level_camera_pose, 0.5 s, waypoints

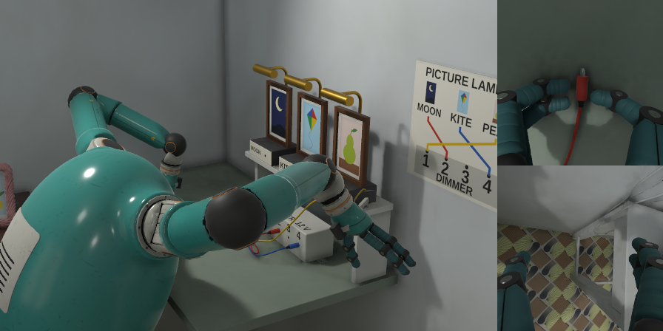R 260 628 1145, 56 83 -2, 53 -38 -76, 126, tips 0 -75 146, 12 74 147, -12 74 147. L -273 820 1798, -22 98 -3, -10 1 100, 23, tips 0 21 129, 12 -19 131, -12 -19 130. Base. Camera 822, 0 34 94, 100 0 0
R565657536556583498553462424126t500500500i500500500m500500500 L432705700478598497490501600023t500500500i500500500m500500500 B500500500

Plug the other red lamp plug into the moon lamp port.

L432705700478598497490501600013t500495500i500505500m500504500
